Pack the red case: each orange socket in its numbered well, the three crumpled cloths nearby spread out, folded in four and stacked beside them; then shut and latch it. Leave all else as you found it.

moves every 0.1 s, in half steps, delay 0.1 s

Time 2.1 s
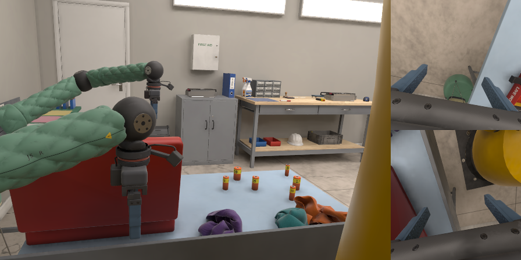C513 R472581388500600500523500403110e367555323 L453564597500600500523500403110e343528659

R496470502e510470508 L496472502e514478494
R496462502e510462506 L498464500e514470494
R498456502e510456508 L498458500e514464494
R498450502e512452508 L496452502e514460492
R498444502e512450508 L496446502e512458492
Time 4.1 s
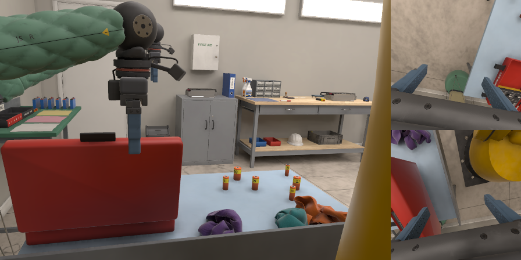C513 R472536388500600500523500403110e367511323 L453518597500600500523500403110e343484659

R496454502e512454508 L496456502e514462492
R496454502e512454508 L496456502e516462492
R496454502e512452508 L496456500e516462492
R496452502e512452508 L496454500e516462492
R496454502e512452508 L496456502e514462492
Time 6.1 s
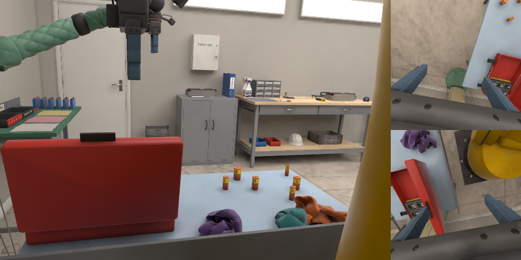C513 R472507388500600500523500403110e367481323 L453489597500600500523500403110e343454659

E545503
E578505
E610506
E633507
E647508
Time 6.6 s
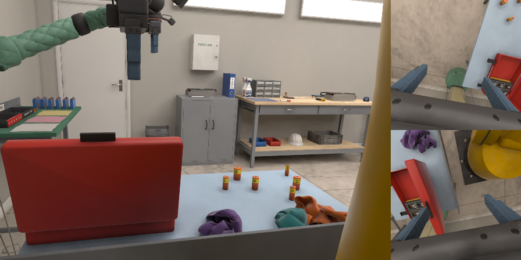C513 R472507388500600500523500403110e367481323 L453489597500600500523500403110e343454659

E648509
E638508
E617507
E586505
hold
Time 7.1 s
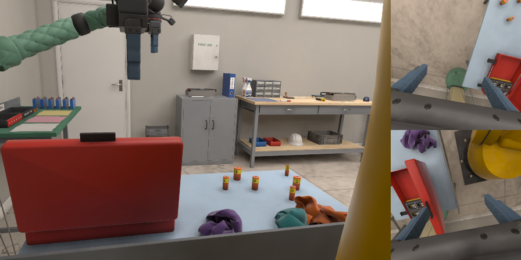C513 R472507388500600500523500403110e367481323 L453489597500600500523500403110e343454659

hold
hold
hold
hold
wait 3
B501505500
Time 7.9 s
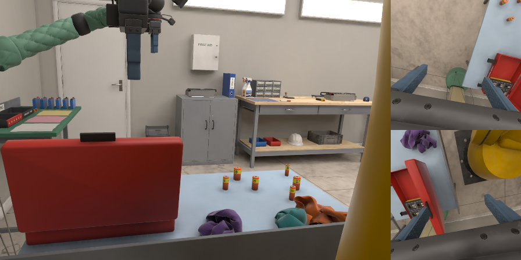C513 R472507388500600500523500403110e367481323 L453489597500600500523500403110e343454659

B501512500
B502520500
B503528500
B504535500
B505543500
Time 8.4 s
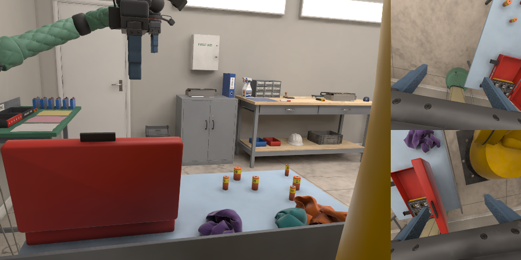C513 R471507401500600500523500403110e366480336 L451489609500600500523500403110e341454672

B505548500
B506553500
B506558500
B506563500
B507565500
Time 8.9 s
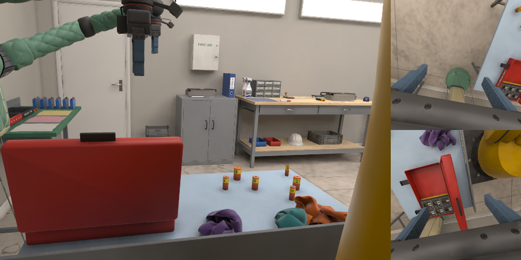C513 R467507427500600500523500403110e362481365 L448489635500600500523500403110e337454702

B508566500
B507567500
B507566500
B507565500
B507562500
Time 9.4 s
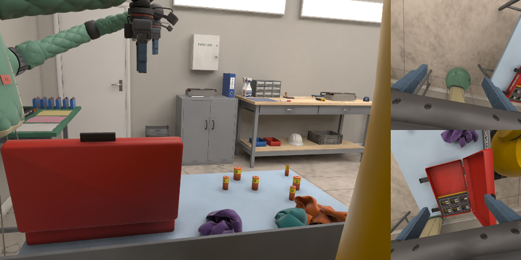C513 R463507463500600500523500403110e357481400 L444489671500600500523500403110e334454737

R496496500 B506558500
B505552500
B505549500
B505542500
B504535500
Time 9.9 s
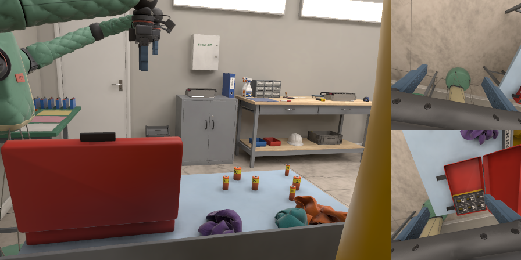C513 R459506492500600500523500403110e353481428 L440489700500600500523500403110e330454764

B503526500
B502519500
B501510500
hold
B501500500
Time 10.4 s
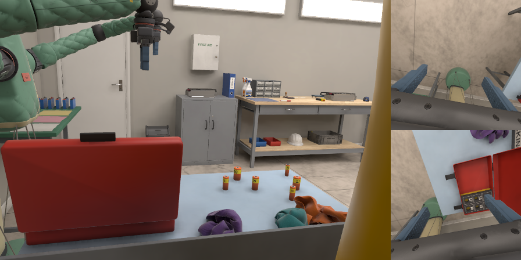C513 R458506503500600500523500403110e352481437 L438489711500600500523500403110e329454773

B503499500
B506499500
B508500500
B509500500
B511500500
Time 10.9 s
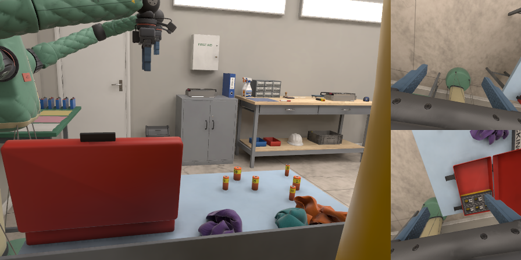C513 R461507503500600500523500403110e356480438 L441489711500600500523500403110e332454774

B513500500
B514500500
B516500500
B518500500
B520500500
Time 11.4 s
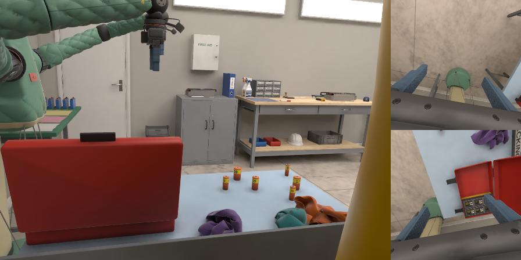C513 R469506505500600500523500403110e364481440 L449489713500600500523500403110e340454776

B522500500
B523500500
B524500500
B526500500
B527500500
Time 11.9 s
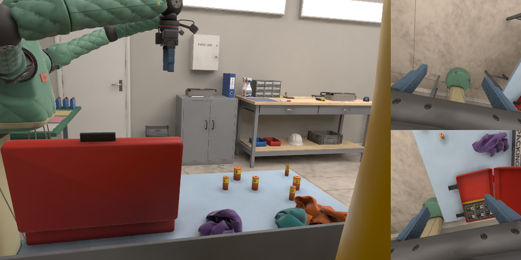C513 R480506508500600500523500403110e376481443 L461489716500600500523500403110e353454779

B528500500
B529500500
B531500500
B531500500
B532500500
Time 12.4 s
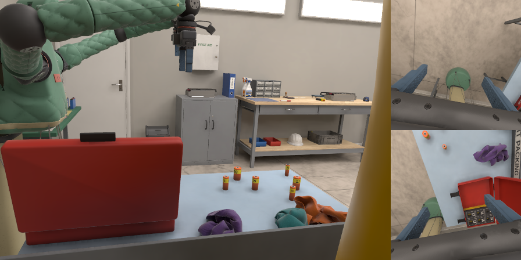C513 R496507511500600500523500403110e392481446 L476489720500600500523500403110e368454783

B533500501
B534500501
B534500500
B536500500
B535500500
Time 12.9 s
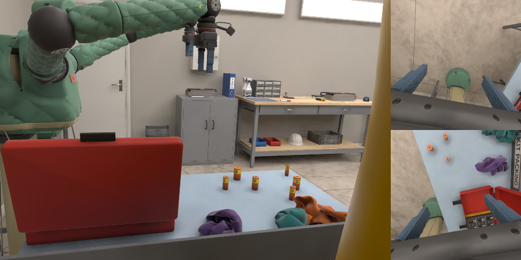C513 R513506516500600500523500403110e410481451 L494489724500600500523500403110e386454787

B536500500
B536500500
B536500500
B536500500
B534500501
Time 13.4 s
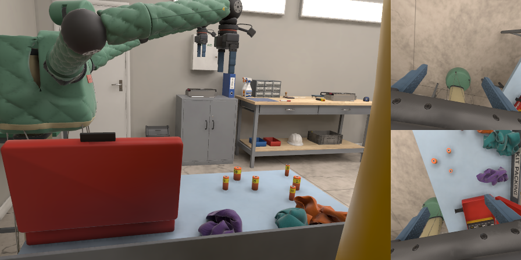C513 R532507520500600500523500403110e429481455 L513489729500600500523500403110e405454791

B535500501
B534500500
B535500500
B535500500
B533500500
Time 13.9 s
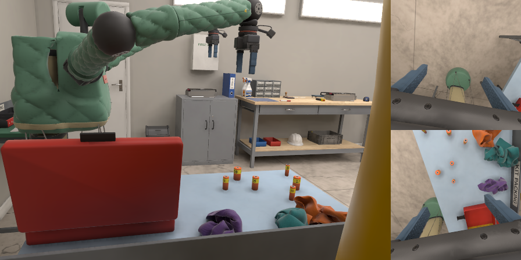C513 R551506525500600500523500403110e448481460 L531489733500600500523500403110e423454796

B531500500
B531500500
B531500500
B530500500
B528500500
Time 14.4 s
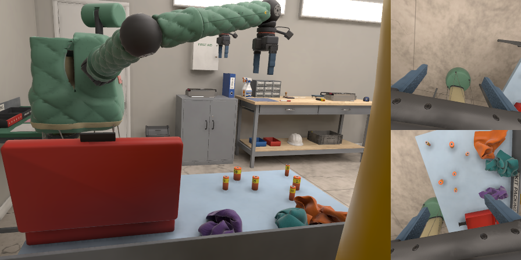C513 R567506529500600500523500403110e464481464 L547489737500600500523500403110e439454800

B527500501
B526500501
B524500500
B523500500
B522500500
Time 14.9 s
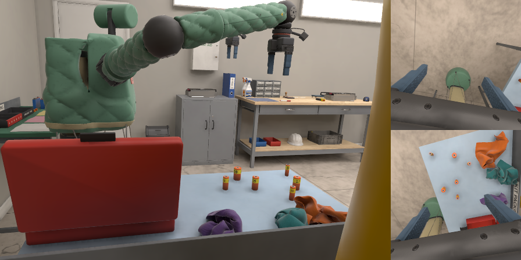C513 R583507533500600500523500403110e477481467 L562489741500600500524500403110e452454803

B520500500
B518500500
B516500500
B514500500
B513500500
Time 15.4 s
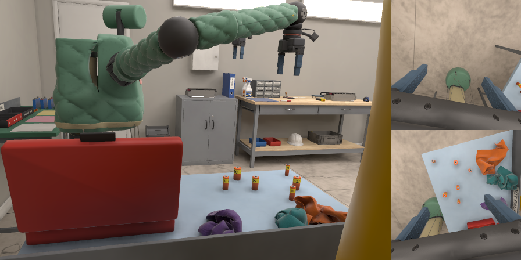C513 R591507535500600500523500403110e487481469 L571490743500600500524500403110e462454806

B511500500
B510500500
B508500500
B505500500
B503500500
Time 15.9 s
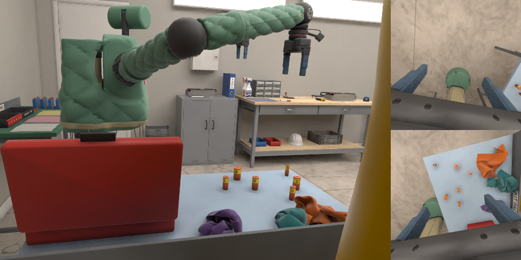C513 R597507536500600500523500403110e491481470 L577490745500600500524500403110e466454807

hold
B502501498
B503503493
B505505488
B508508482
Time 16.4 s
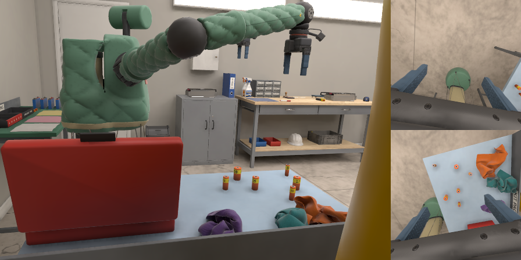C513 R595506534500600500521500402110e490481470 L579489742500600500522500402110e471454807

B511510476
B513513471
B516515466
B518517461
B521519455
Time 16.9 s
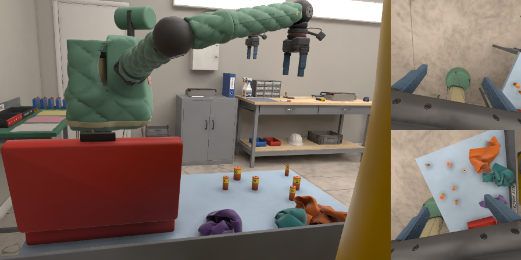C513 R588506520500600500510500400110e475481469 L597489729500600500510500401110e496454805

B523521450
B525523446
B527524443
B530526438
B530527436
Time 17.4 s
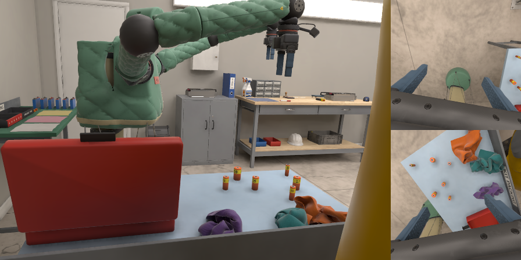C513 R572506499500600500491500400110e449481471 L620489703500600500491500400110e540454795

B532528433
B533529430
B535531425
B535531426
B537532423
